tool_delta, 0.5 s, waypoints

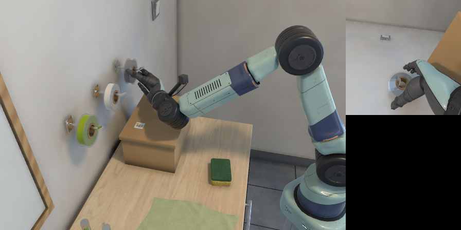R -132 529 927, -80 -38 46, 26 47 84, 96, tips 15 -11 123, 21 103 125, 4 107 125, -12 104 122, -28 102 103. Camera 1658, -1 61 79, 100 1 0

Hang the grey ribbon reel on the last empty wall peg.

R553501406t500499500i500503499m500500500r500503500l500502499
